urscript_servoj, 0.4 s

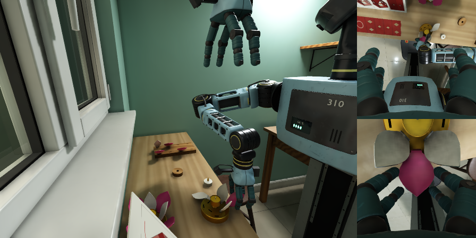R joints 77 35 -99 128 -107 84 24, 302 -69 63, -3 0 -100, -34 -94 1, 52, tips 19 -34 131, 19 34 131, -19 30 130, -19 -30 130. L joints 155 -12 -134 47 -11 108 -47, 411 -28 512, 0 0 -100, 0 -100 0, 112, tips 19 66 131, 19 -66 131, -19 -66 131, -19 66 131. Torso joints 655. Base. Camera 631 314 498, -27 -92 -30, -96 29 -3
servoj([1.3451, 0.6129, -1.7266, 2.2293, -1.8633, 1.4608, 0.4257]) # right
rq_move(137) # right
set_thumb([0.019, -0.034, 0.131]) # right
set_index([0.019, 0.034, 0.131]) # right
set_middle([-0.019, 0.030, 0.130]) # right
set_ring([-0.019, -0.030, 0.130]) # right
servoj([2.7051, -0.2018, -2.3335, 0.8129, -0.1914, 1.8781, -0.8176]) # left
rq_move(0) # left
set_thumb([0.019, 0.066, 0.131]) # left
set_index([0.019, -0.066, 0.131]) # left
set_middle([-0.019, -0.066, 0.131]) # left
set_ring([-0.019, 0.066, 0.131]) # left
set_torso([0.655])
set_base([0.000, 0.000, 0.0000])

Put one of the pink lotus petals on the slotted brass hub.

servoj([1.3307, 0.6123, -1.7421, 2.2169, -1.8874, 1.4461, 0.4200]) # right
rq_move(171) # right
set_thumb([0.019, -0.031, 0.131]) # right
set_index([0.019, 0.030, 0.131]) # right
